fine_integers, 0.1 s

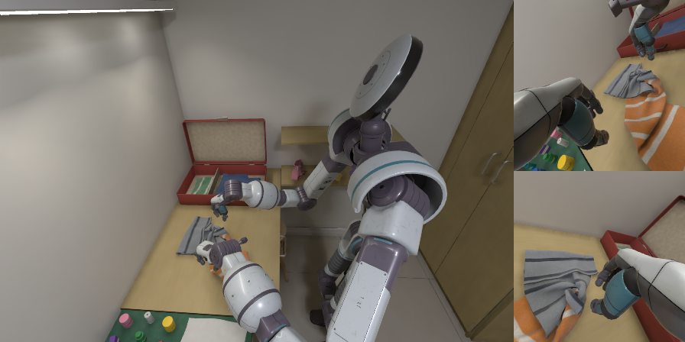R 640 -171 142, 0 2 -100, 75 -67 -1, 31, tips 21 32 153, 29 84 154, 6 84 154. L 620 140 171, 12 -8 -99, -83 53 -15, 40, tips 21 -28 153, 30 -88 154, 6 -88 154. Base. Camera 326 744 1056, 9 -82 -56, -100 -8 -6
63964,-17052,14188,-28501,-12746,-113,3091,2146,3238,15284,2944,8386,15429,572,8352,15423,62019,13998,17086,-14715,26862,-1948,3971,2141,-2782,15313,2981,-8795,15410,588,-8790,15431,0,0,0

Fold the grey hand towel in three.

64396,-14992,13371,-29372,-10594,11,3136,2160,3219,15287,2991,8383,15433,569,8416,15400,62220,15674,17356,-14528,26975,-2086,3972,2116,-2761,15291,2942,-8874,15399,564,-8856,15374,1,12,-1
